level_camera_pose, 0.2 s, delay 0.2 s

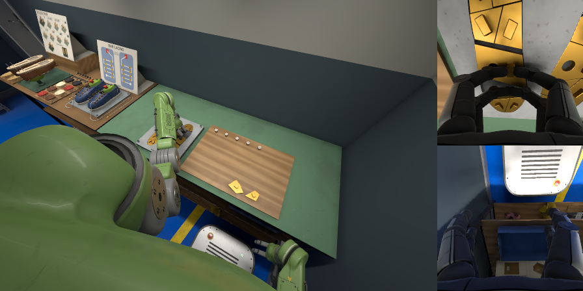R 240 849 -19, 0 100 0, -89 0 46, 126, tips 18 -74 147, 18 74 147, -18 74 147, -18 -74 147. L -239 690 569, 7 100 2, -87 5 49, 6, tips 19 12 130, 18 -11 131, -18 -5 129, -18 5 129. Base. Head 27 54. Camera 1535, 0 81 58, 100 0 0
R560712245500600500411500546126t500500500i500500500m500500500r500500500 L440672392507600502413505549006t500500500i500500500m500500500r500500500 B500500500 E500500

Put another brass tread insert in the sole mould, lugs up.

L440673391507600502412505548000t500486491i500522484m500519486r500481487
